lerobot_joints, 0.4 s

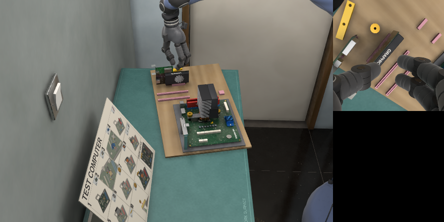R joints 125 14 -137 63 -77 52 -11, 940 -207 936, -9 6 -99, -75 65 11, 22, tips 0 -23 176, 15 22 178, -15 21 178. Torso joints 422. Base. Camera 830 1218 1939, 8 -74 -67, -100 -9 -3
{"j1.pos": 125.1, "j2.pos": 14.3, "j3.pos": -136.9, "j4.pos": 62.6, "j5.pos": -76.7, "j6.pos": 52.4, "j7.pos": -10.8, "grip.pos": 14, "thumb_x.pos": 0.0, "thumb_y.pos": -22.8, "thumb_z.pos": 176.2, "index_x.pos": 15.2, "index_y.pos": 21.8, "index_z.pos": 178.1, "middle_x.pos": -15.2, "middle_y.pos": 21.3, "middle_z.pos": 178.0, "t1.pos": 421.9, "forward.pos": 0.0, "left.pos": 0.0, "turn_left.pos": 0.0}

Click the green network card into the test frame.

{"j1.pos": 121.7, "j2.pos": 17.4, "j3.pos": -135.5, "j4.pos": 57.9, "j5.pos": -75.9, "j6.pos": 50.4, "j7.pos": 12.3, "grip.pos": 15, "thumb_x.pos": 0.0, "thumb_y.pos": -23.2, "thumb_z.pos": 175.9, "index_x.pos": 15.2, "index_y.pos": 22.3, "index_z.pos": 178.2, "middle_x.pos": -15.2, "middle_y.pos": 21.7, "middle_z.pos": 178.1, "t1.pos": 422.7, "forward.pos": -0.1, "left.pos": 0.0, "turn_left.pos": 0.0}
